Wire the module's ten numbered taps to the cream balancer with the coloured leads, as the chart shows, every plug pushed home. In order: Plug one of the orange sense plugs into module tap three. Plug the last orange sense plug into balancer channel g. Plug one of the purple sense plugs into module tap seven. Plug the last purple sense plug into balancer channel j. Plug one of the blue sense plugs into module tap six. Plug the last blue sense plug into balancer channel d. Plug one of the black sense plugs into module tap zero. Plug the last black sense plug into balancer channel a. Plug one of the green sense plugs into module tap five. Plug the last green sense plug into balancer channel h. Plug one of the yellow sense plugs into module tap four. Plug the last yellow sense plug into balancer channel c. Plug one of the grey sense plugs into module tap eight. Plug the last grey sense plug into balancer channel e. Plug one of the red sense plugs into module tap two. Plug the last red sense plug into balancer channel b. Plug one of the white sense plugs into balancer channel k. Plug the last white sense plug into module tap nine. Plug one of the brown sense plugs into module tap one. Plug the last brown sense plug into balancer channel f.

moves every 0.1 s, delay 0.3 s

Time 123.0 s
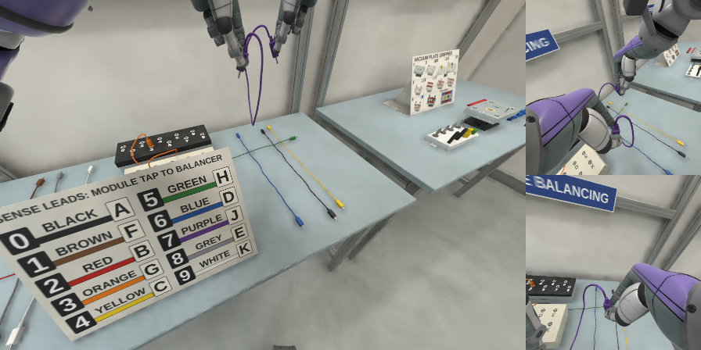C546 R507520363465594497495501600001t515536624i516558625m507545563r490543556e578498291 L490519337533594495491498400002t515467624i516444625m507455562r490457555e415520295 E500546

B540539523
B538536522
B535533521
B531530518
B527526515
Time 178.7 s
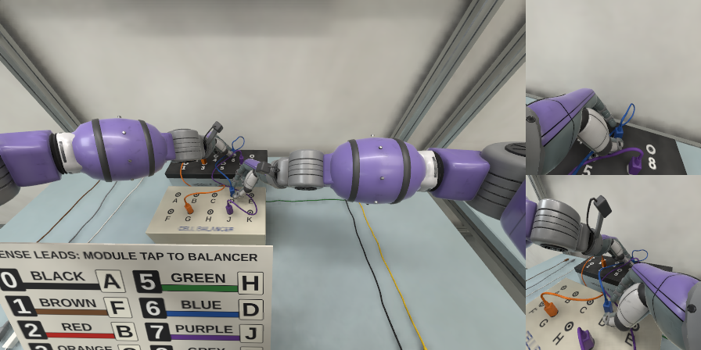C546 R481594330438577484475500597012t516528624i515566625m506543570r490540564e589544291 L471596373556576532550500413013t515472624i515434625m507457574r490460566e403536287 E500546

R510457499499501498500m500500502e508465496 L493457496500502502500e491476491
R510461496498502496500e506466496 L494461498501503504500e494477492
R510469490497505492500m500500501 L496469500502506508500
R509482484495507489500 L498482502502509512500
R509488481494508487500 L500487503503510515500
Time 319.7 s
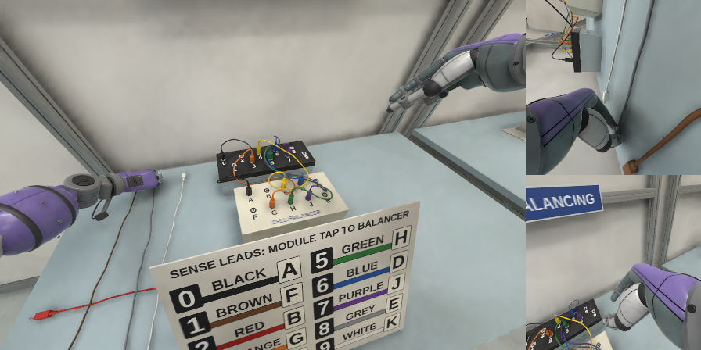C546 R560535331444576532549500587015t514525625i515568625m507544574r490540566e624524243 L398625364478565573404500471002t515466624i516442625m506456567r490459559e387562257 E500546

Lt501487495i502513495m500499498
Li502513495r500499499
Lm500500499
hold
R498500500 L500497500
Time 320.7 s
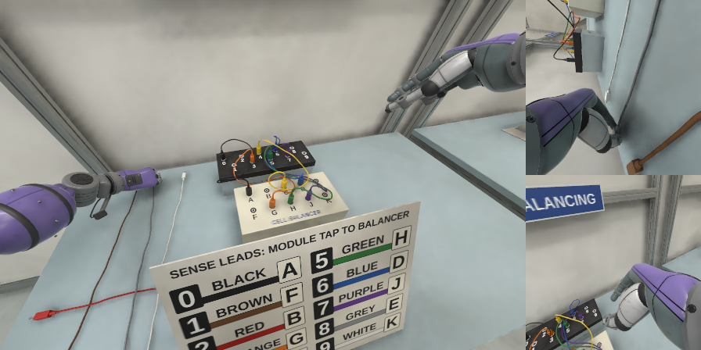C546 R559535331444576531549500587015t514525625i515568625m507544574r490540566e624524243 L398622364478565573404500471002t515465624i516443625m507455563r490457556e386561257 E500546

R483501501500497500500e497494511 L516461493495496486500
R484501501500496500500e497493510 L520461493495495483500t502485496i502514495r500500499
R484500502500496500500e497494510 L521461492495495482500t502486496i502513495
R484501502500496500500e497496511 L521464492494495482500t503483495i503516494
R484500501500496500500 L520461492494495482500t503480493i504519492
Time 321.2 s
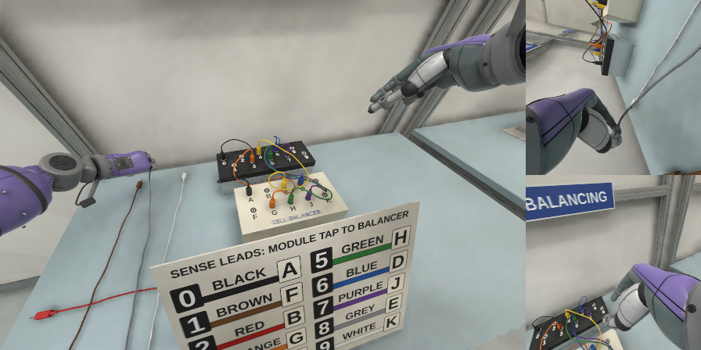C546 R551536332442577528544500590015t514525625i515568625m507544574r490540566e622523248 L403604362485570569407513466002t515465624i516443625m507455563r490457556e381552254 E500546

R484500501500497500500 L520463492494495482500t503478491i504522490
R484500501500497500500 L521461492495495481500t502486495i501515494m500500499
R484500501500496500500 L520462492495495482500t503488496i498514495
R484500502500496500500 L521462492495495482500t504485494i500516493
R484501502500497500500 L520463492495495482500t504481493i502519492
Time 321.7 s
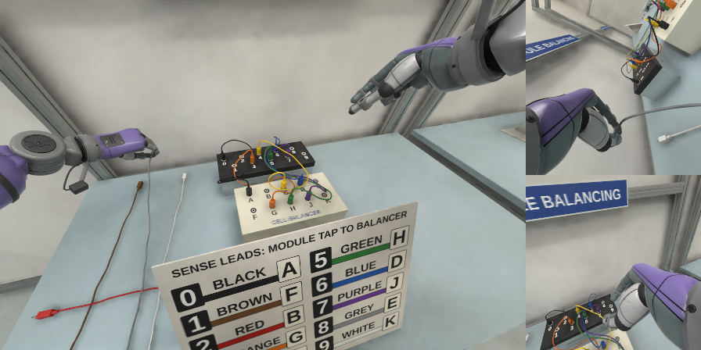C546 R541536333440577524537500593015t514525625i515568625m507544574r490540566e620520255 L415583358505579561421540454001t514464624i518442625m507455563r490457555e377542249 E500546

R484501502500497500500 L521463492495495482500t504478491i504522490
R484500501500496500500 L520463492494495482500t504475490i505524489
R484500501501496500500e495494510 L521463492494495482500t504472488i505526487
R484500501500497500500 L520463492495494482500t504471487i505528486
R484500501500497500500 L521463492495494482500
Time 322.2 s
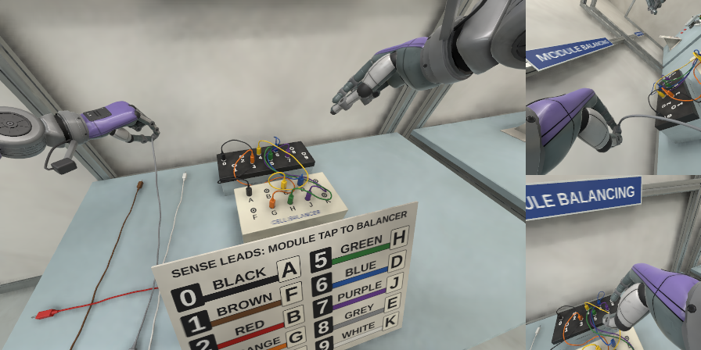C546 R533536334439577519531500595015t514525625i515568625m507544574r490540566e617519261 L427564353525580555441557443001t516465624i517443625m507455562r490457555e376536245 E500546

R484499501500496500500 L520462492495495482500e498488497
R484501501500496500500 L521465492494495482500e499490498
R484500502500496501500 L520463492495495481500
R484500502500497501500 L521464491495495481500t504474489i505525488
R484500501500497500500 L521463491494495481500t504471487i505528486
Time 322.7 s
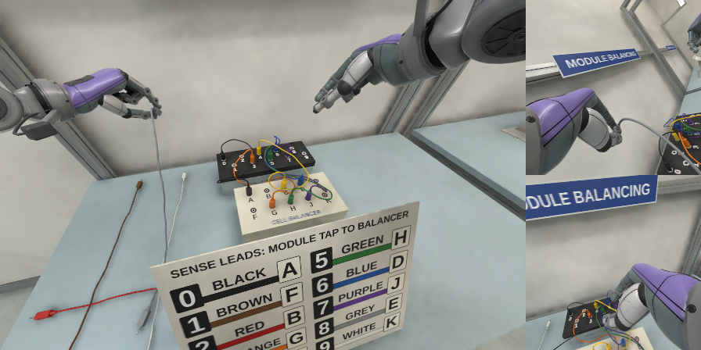C546 R524536333438577515525500597015t514525625i515568625m507544574r490540566e613516267 L438543348545574551467566433000t516464624i516443625m507455562r490457555e375531243 E500546

R484501501500497500500 L520465492494495483500
R484501502500496500500 L518465493495495484500i505528486
R484501502500496500500 L514467494496496488500
R484500501501496500500e491494509 L508470497498498493500
R484500501501497500500 L503472499t505475489i504525488
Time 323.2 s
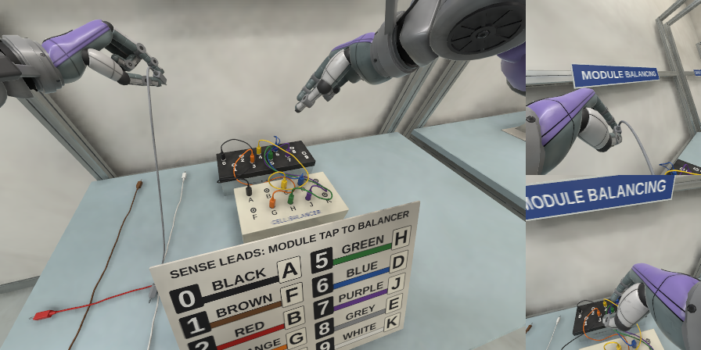C546 R517536334437577512519501598015t514525625i515568625m507544574r490540566e610515271 L448526344560563549492566425000t515464624i517443625m507455562r490457555e375529243 E500546

R484500501500497500500 L500473500t504483494i503518493r500499500
R484501501500497500500 L499475500t503488496i501513495
R484500502500496500500 L500474500i501513495
R484500502500496500500 L500474500
R483500501500496500500 L500473500
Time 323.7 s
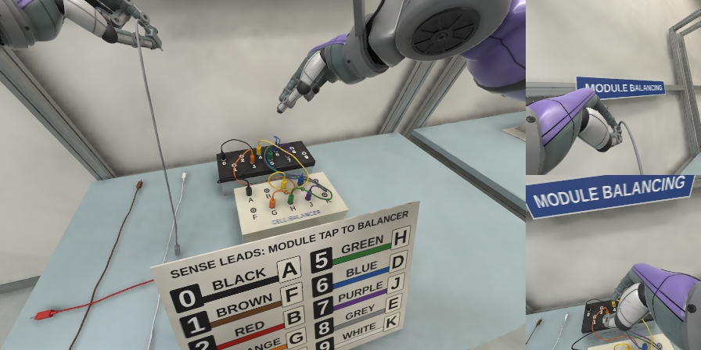C546 R507536335436577508512500599015t514525625i515568625m507544574r490540566e604513278 L451510343564559549500565424001t516465624i518442626m507455562r490456555e376526248 E500546

R483500501500497501500 L500469500
R484500501500497501500 L500462500
R484500501500496500500 L500454500e508482517
R484501501500496500500 L501448500500499500500e512479518
R484501502500497500500 L500446500e514476519
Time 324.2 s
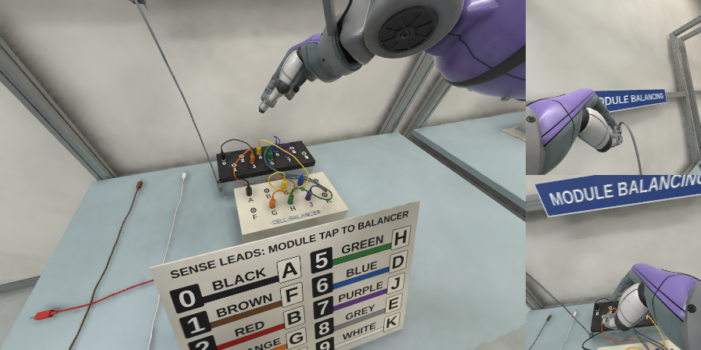C546 R499536335436576504506500600015t514525625i515568625m507544574r490540566e599513283 L451494343564559549500564424002t516465624i516443625m507455562r490456555e378523253 E500546

R484501502500497500500 L500445501e516474520
R484500501500496500500 L500444500
R484499501501496500500 L501443499
R484500501500497500500 L501444500
R484501501500497500500e488496507 L500444501
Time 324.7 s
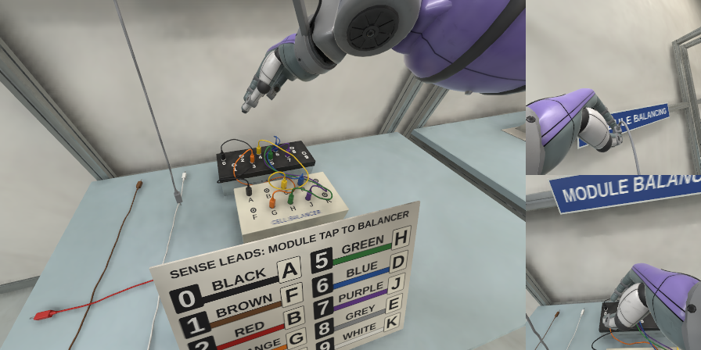C546 R491536336436577499499500600015t514525625i515568625m507544574r490540566e593512287 L451466343564559549500564423002t516465624i516443625m507455562r490456555e386509263 E500546

R484500502500496500500 L500445500t502483494i502516494
R484500502500496500500 L500446500t503480492i503519492
R486500501500497501500 L500453500t503477491i504521491e531464503
R489500500 L500464500t504475490i505524489e526470499
R494500500 L500478500t504472488i506527487e516482498
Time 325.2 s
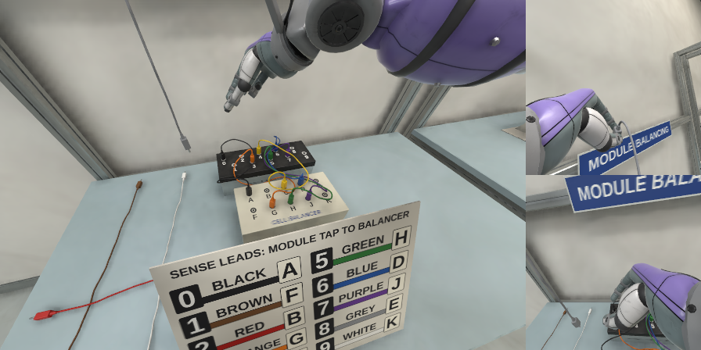C546 R483536336436577495493500600015t514525625i515568625m507544574r490540566e588511291 L451441343564559549500564423002t516465624i516443625m507455562r490456555e397495270 E500546

R498500500500499500500 Lt503474489i505525488
R499499501 L499497500t502482493i503518493
R500501501500500500500 Lt502487496i502513496
R500500500 Li502513495
hold
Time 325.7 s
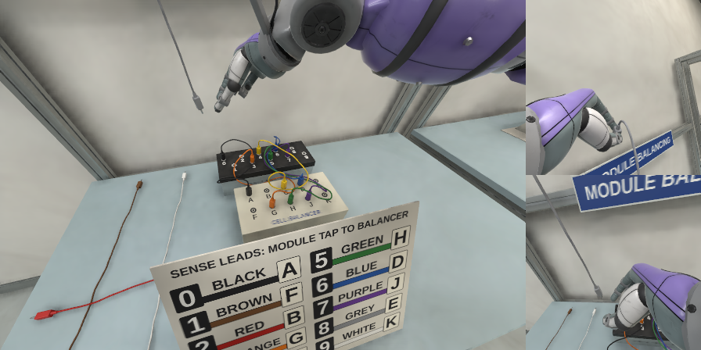C546 R479537336436576493490500600015t514525625i515568625m507544574r490540566e584511293 L452428343564559549500564423001t516464624i516443625m507455562r490456555e408483271 E500546

hold
hold
hold
hold
hold
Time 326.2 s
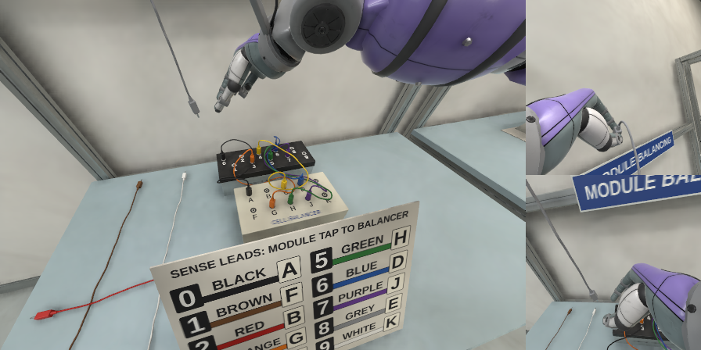C546 R479537336436576494491500600015t514525625i515568625m507544574r490540566e584511293 L451428343564559550500564423002t516465624i516443625m507455562r490456555e408483271 E500546

hold
hold
hold
hold
hold
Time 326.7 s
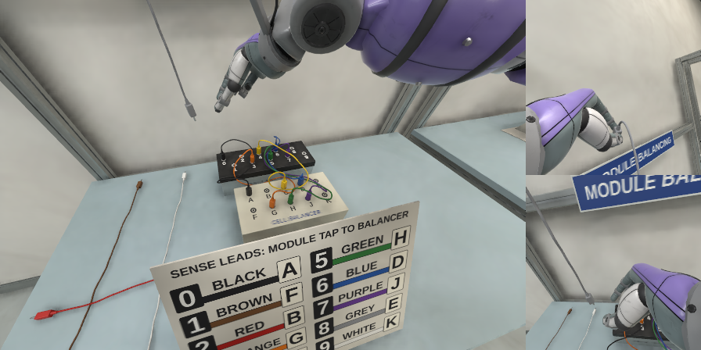C546 R479537336436576494491500600015t514525625i515568625m507544574r490540566e584511293 L451428343564559550500564423002t516465624i516443625m507455562r490456555e408483271 E500546

hold
hold
hold
hold
Lt501486495
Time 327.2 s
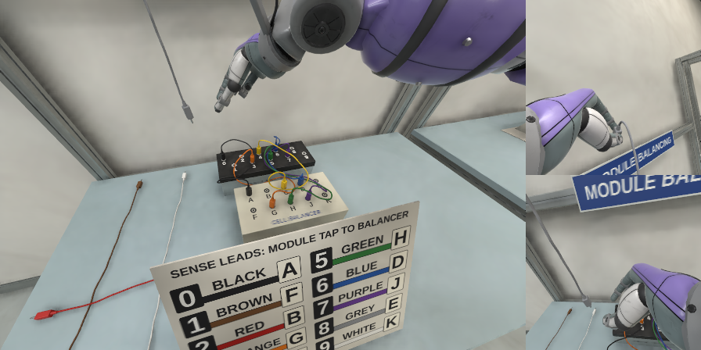C546 R479537337436576494491500600015t514525625i515568625m507544574r490540566e584511293 L451428343564559550500564423002t516465624i516443625m507455562r490456555e408483271 E500546

hold
hold
hold
hold
hold
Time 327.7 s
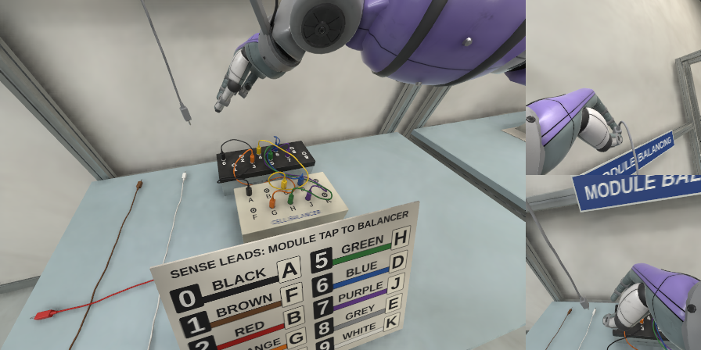C546 R479537337436576494491500600015t514525625i515568625m507544574r490540566e584511293 L451428343564559550500564423002t516465624i516443625m507455562r490456555e408483271 E500546

hold
hold
hold
hold
hold
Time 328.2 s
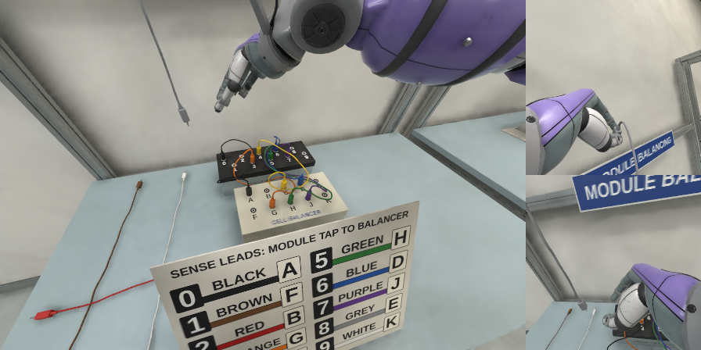C546 R479537336436576494491500600015t514525625i515568625m507544574r490540566e584511293 L451428343564559550500564423002t516465624i516443625m507455562r490456555e408483271 E500546

hold
hold
hold
hold
hold
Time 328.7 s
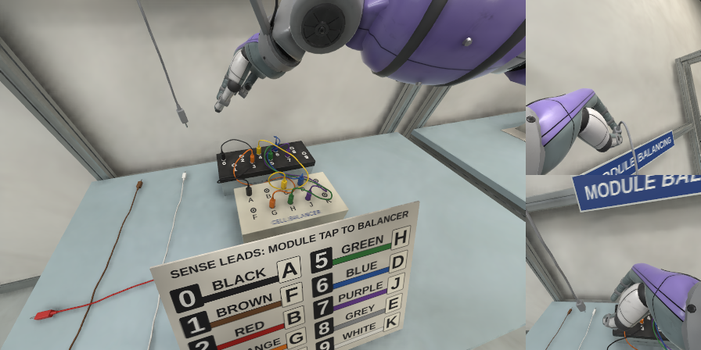C546 R479537336436576494491500600015t514525625i515568625m507544574r490540566e584511293 L451428343564559550500564423002t516465624i516443625m507455562r490456555e408483271 E500546

hold
hold
hold
hold
hold
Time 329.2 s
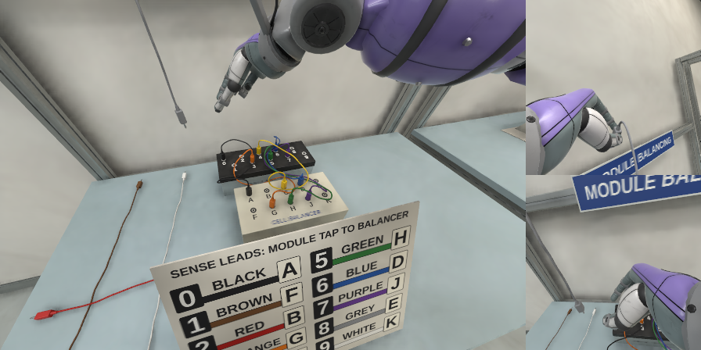C546 R479537336436576494491500600015t514525625i515568625m507544574r490540566e584511293 L451428343564559550500564423002t516465624i516443625m507455562r490456555e408483271 E500546

hold
hold
hold
hold
hold
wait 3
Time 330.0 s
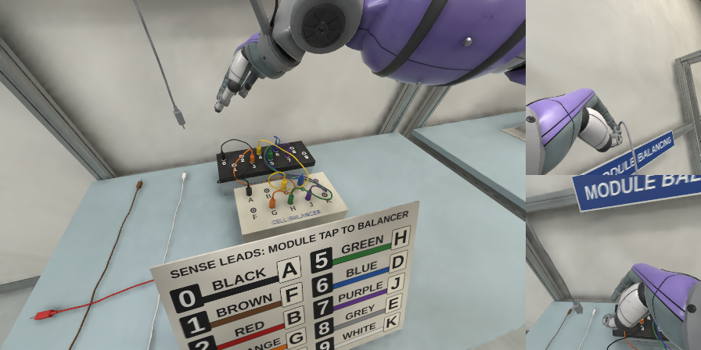C546 R479537336436576494491500600015t514525625i515568625m507544574r490540566e584511293 L451428343564559550500564423002t516465624i516443625m507455562r490456555e408483271 E500546

hold
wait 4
R497501501500497500500
R493503502500493500500
R488505504500487499500
R484507505500483499500
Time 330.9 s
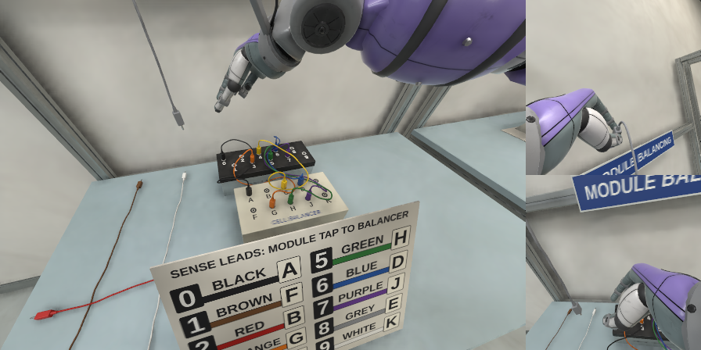C546 R479537337436576494490500600015t514525625i515568625m507544574r490540566e584511293 L451428343564559550500564423002t516465624i516443625m507455562r490456555e408483271 E500546

R481507505500481500500
R481508505500480500500
R481507506501480500500
R482507505501481499500
R486506504501486499500
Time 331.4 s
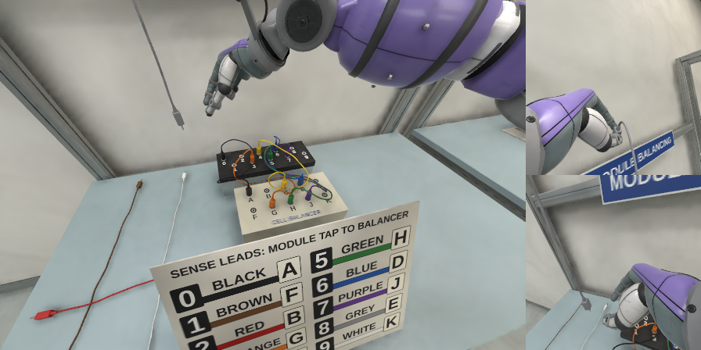C546 R471540338442577475461501592015t514525625i515568625m507544574r490540566e577517298 L451428343564559550500564423002t516465624i516443625m507455562r490456555e408483271 E500546

R490504503500490500500
hold
R499500500500498500500
hold
hold
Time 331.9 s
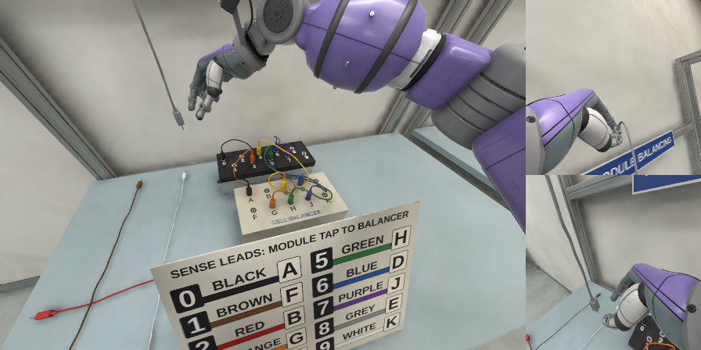C546 R465543339449578462441501581015t514525625i515568625m507544574r490540566e568523302 L451428343564559550500564423002t516465624i516443625m507455562r490456555e408483271 E500546

hold
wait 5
R496501498t501501499i500499500
R492502494
R487502490
R485502489500500499500
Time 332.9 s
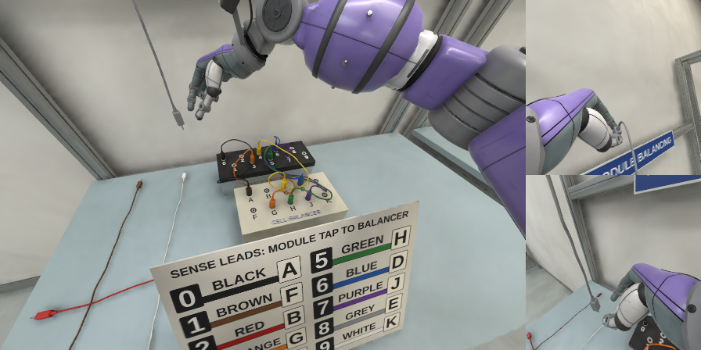C546 R465543339450578462441501580015t515526625i515568625m507544574r490540566e567523302 L451428343564559550500564423002t515465624i516443625m507455562r490456555e408483271 E500546

R488501491
R492500494
hold
hold
hold
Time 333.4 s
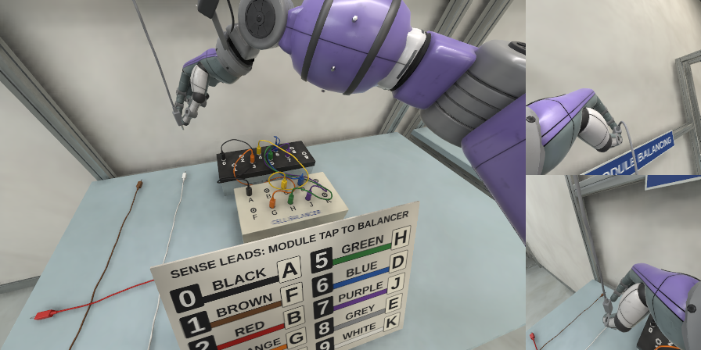C546 R459544335450578462441501580014t515527624i515567625m507544574r490540566e564522302 L451428343564559550500564423002t516465624i516443625m507455562r490456555e408483271 E500546

Rt500504500i500495500 Lt501486495i502512496
hold
Ri500495500
Rt499503500i500495500
Ri500495500
Rt500503500i501494500
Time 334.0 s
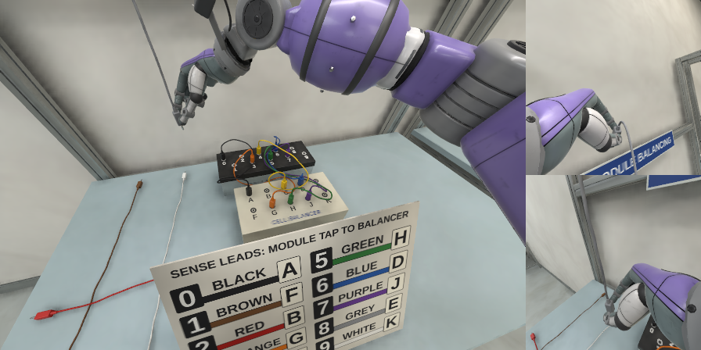C546 R458544335450578462441501580009t515530624i516563626m507544574r490540566e564522302 L451428343564559550500564423002t515465624i516442625m507455562r490456555e408483271 E500546

Rt500503500i501494500
Rt501500500i500498499
Rt501506498i501493497m500500499r500500499
Rt501512496i502489495m500500497r500500497
Rt501515495i502487495
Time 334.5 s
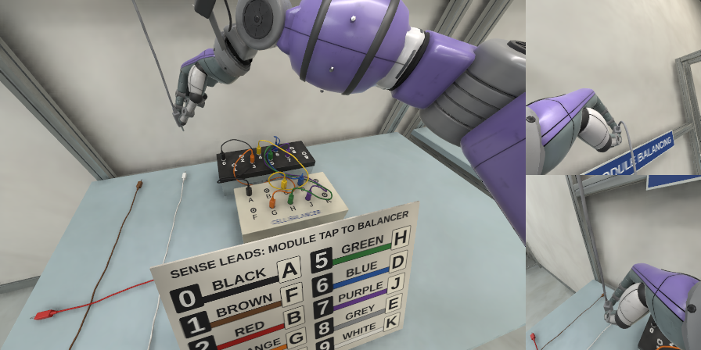C546 R458544335450578462441501580004t515532624i516557626m507544574r490540566e564522302 L451428343564559550500564423001t515465624i516442626m507455562r490456555e408483271 E500546

Rm500500497r500500497
Rm500500497r500500497
Rt502513496m500500497
Rm500500497r500500497
hold
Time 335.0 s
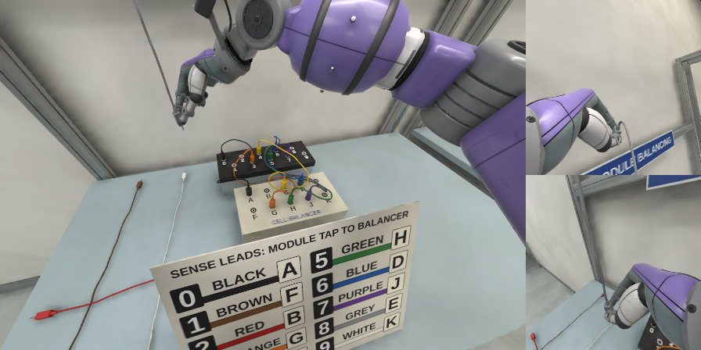C546 R458544335450578462441501580002t515533624i516556625m507544570r490541561e564522302 L451428343564559550500564423001t515465624i516442626m507455562r490456555e408483271 E500546

Rm500500497r500501497
R504501500500502500500 L498502499499500500500
R510501500500505500500m500500497r500501498 L494505498498499500500
R521501500500510501500 L489511496496499499500
R532500500500515501500m500501498r500501499e536488487 L483518494493498499500
R540501500500518500500 L479523493492497499500
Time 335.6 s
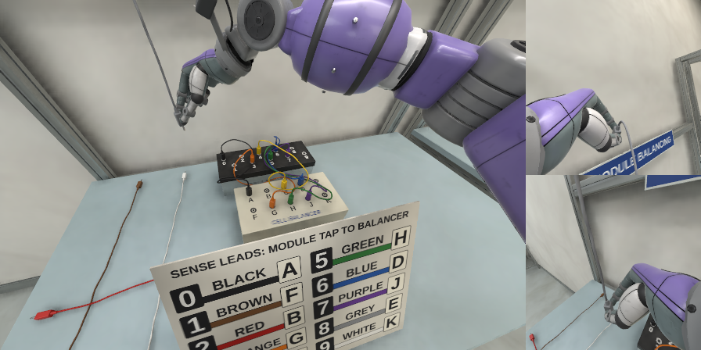C546 R460544335449578464443501582002t515533624i516556625m507544565r490542557e566521302 L450429343564559549501563423001t515465624i516442626m507455562r490456555e407484270 E500546

R542500499500519500500 L478524492491497499500
R542501499500519501500 L478524492491497499500t502487496
R542501500500519501500 L477524492491497499500t503484494i503516493
R542501500500519500500 L478525492491497499500t503486495i503515494
R541499499500519500500 L479526492490497499500t502487495i502513495
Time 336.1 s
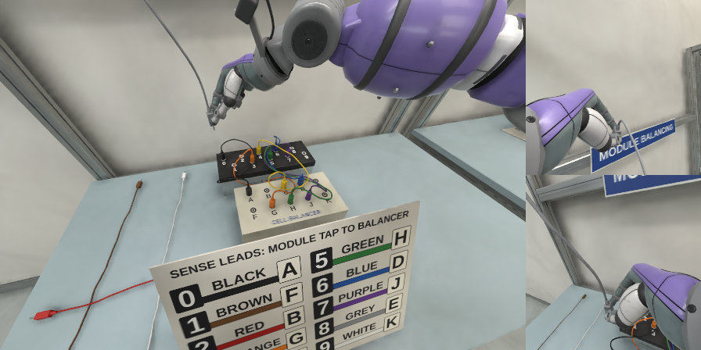C546 R479544335439577482471500596002t515533624i516556625m507545564r490543556e586516293 L440440339563564544506552415001t515464624i516442626m507455562r490456555e399490267 E500546

R538496498500517500500 L483532493490497499500e483514488
R533490497499514500500 L489540495489496499500t502484494i502516494
R531485495499512500500 L493549496488496499500t502480493i503519493
R529482494500511500500e517490480 L497553496487496499500t503478491i504521491
R529481495500510499500 L498554496487496498500t504475490i505524489
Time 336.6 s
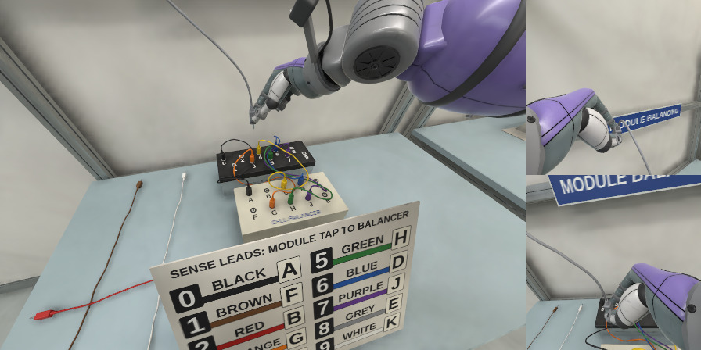C546 R498543336436577500500500600002t515533624i516556625m507545564r490543556e598516285 L431454335562569537512539409002t515465624i516442625m507455562r490456555e392496263 E500546

R528481495500510499500 L498554495488496498500t504473488i505527487
R528481494499510500500 L497555496488496499500t504471487i506528486
R529481494500510500500 L497556496487496499500
R524483494500508500500 L497554497488497499500e490516483
R514489494500505500500 L495551498489498499500
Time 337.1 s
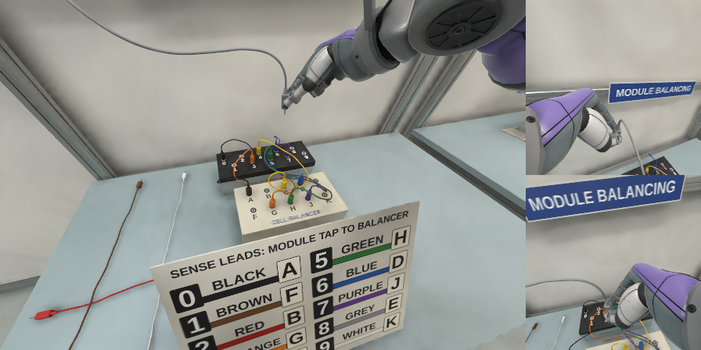C546 R514533333437577514521500598002t515533624i516556625m507545564r490543556e608512273 L430485333562574526521516404000t515464624i516442625m507455562r490456555e381511255 E500546

R494498494500499500500 L490545501492501499500
R472510494500491500500 L484540505496504499500t504475489i505526488
R456518495499486500500e484499522 L481535508499507500500t503483494i503518493
R450522495500483500500e478499527 L479535509500508500500t503487496i503514495
R449522494500483500500 L479535509500508500500t503485495i503516494
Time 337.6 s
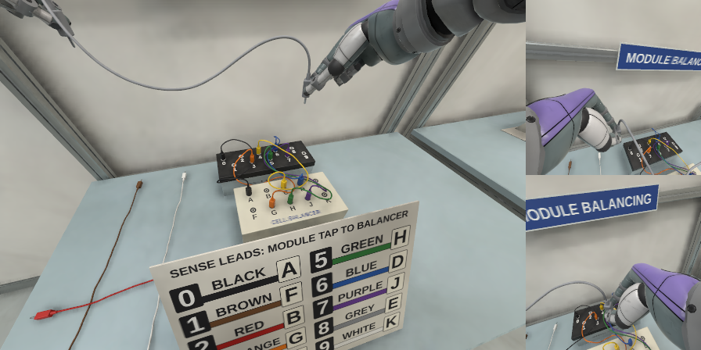C546 R518528330438576517527500596002t515533624i516556625m507545564r490543556e610511269 L427508332563577515523500403000t515464624i516442625m507455562r490456555e377518248 E500546

R450521493500483500500 L480532508500507500500t502486495i502515495
R449523493500483500500 L479535509500507500500t502482494i502518493
R450521494500484500500 L480533509500507500500t503480492i504521491
R456519495500486501500e471508523 L482530507500507500500t503477490i505524489
R467515496500489501500e478506516 L487522505500505500500t503474489i504527487
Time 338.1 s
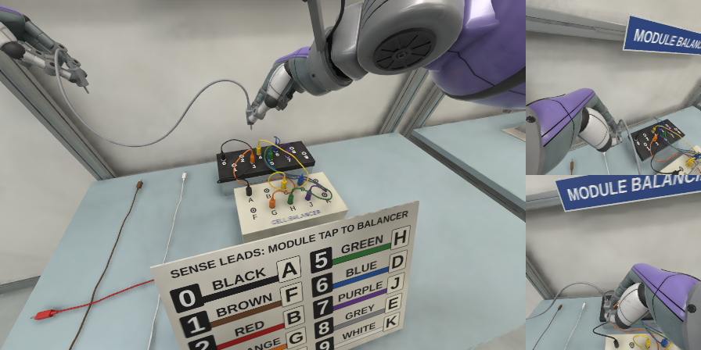C546 R490541326436577496494500600002t515533624i516556625m507545564r490543556e596513286 L415528336564577505508500400001t516464624i516442626m507455562r490456555e375525243 E500546

R481508498501493501500e486503509 L493513503500503500500t504472487i502529485
R493503499
R499500500500500500500 L500501500t504478491i504522490
R501500500 Lt503487496i502514495
Lt503488496i502513495
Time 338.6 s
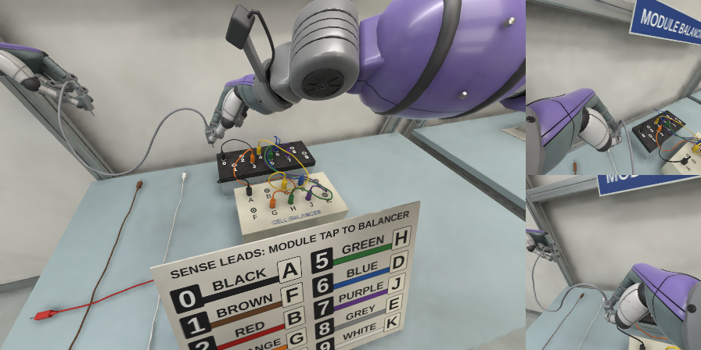C546 R475547324437577485477500597002t515533624i516556625m507545564r490543556e586515293 L409537338565576500500500400000t515464624i516442625m507455562r490456555e375527244 E500546

hold
hold
hold
hold
B500499499
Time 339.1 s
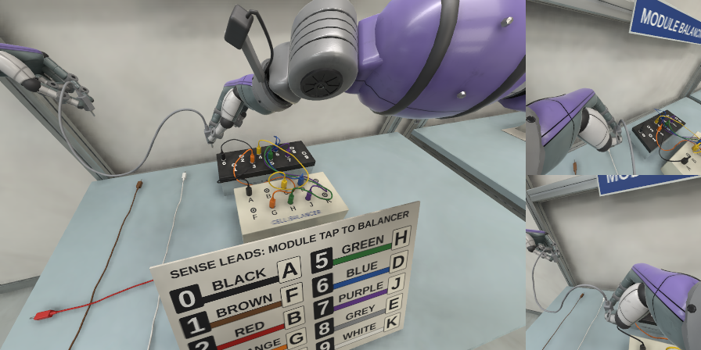C546 R476547324437577486478500598002t515533624i516556625m507545564r490543556e586515293 L409537338564576500500500400001t516464624i517442626m507455562r490456555e375527244 E500546

B501496494
B503491487
B505485478
B507480469
B509475461
B510470455
B511466450
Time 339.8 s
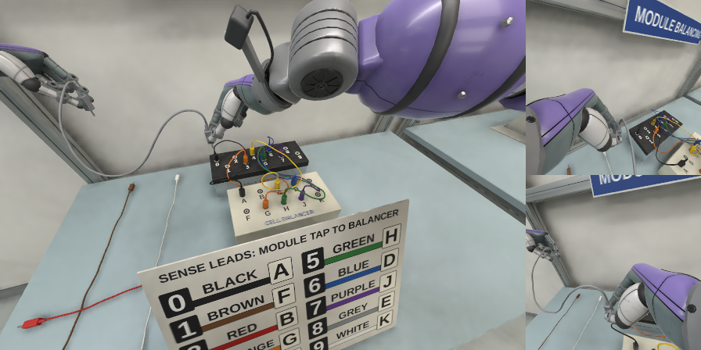C546 R476547324438577486478500598002t515533624i516556625m507545564r490543556e586515293 L409537338565576500500500400001t516464624i517442626m507455562r490456555e376527244 E500546

B511464447
B512463444
B512461443
B512462443
Rt503513496m500500499 B511463445
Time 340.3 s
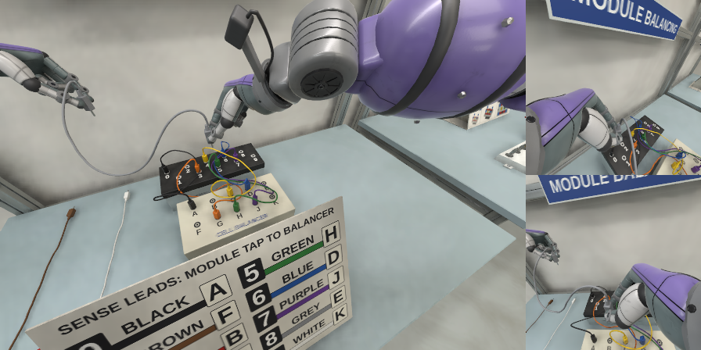C546 R476547324437577486478500598002t515533624i516556625m507545564r490543556e586515293 L409537338564576500500500400001t516464624i517442626m507455562r490456555e375527244 E500546

B511465446
B510467451
B509472458
B508476464
B507481471
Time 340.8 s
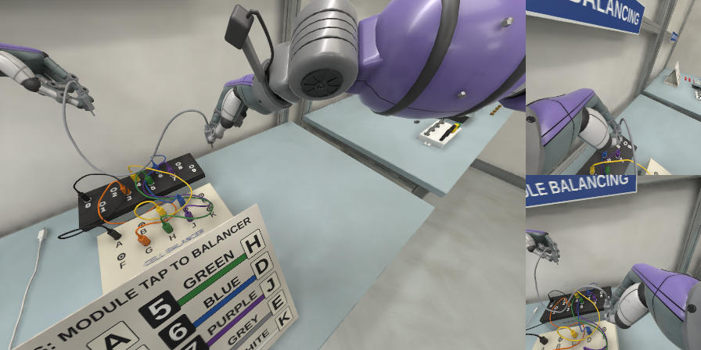C546 R476547324437577486478500598002t515533624i516556625m507545563r490543556e586515293 L409537338564577500500500400001t516464624i517442626m507455562r490456555e375527244 E500546

B505487480
B503493489
hold
hold
hold
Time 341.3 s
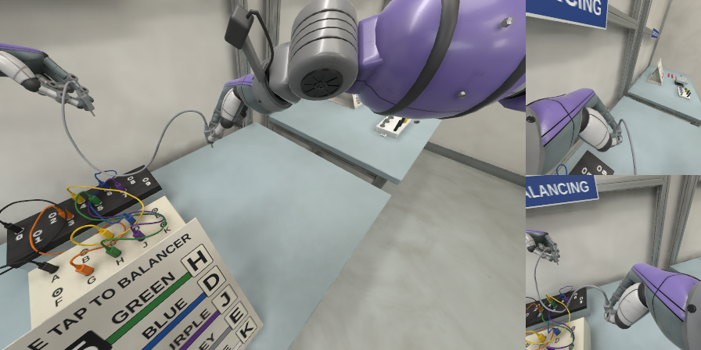C546 R476547324437576485478500598002t515533624i516556625m507545563r490543556e585515293 L409537338564577500500500400001t516464624i517442626m507455562r490456555e375527244 E500546

hold
hold
hold
hold
hold
